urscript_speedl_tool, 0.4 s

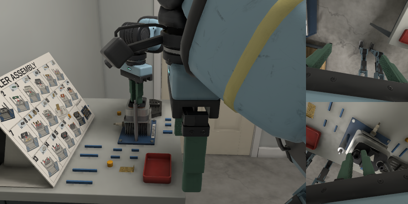R -55 326 794, 0 100 0, -63 0 78, 20. L 43 190 288, 0 100 0, 1 0 100, 110. Base. Camera 471, 0 39 92, 100 0 0

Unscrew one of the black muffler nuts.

speedl(in_tool([0.000, 0.000, 0.000, 0.00, 0.01, 2.14]), a=5) # right
rq_move(209) # right
speedl(in_tool([0.000, 0.000, 0.000, 0.00, 0.00, 0.00]), a=5) # left
rq_move(0) # left
set_base([0.000, 0.000, 0.000])
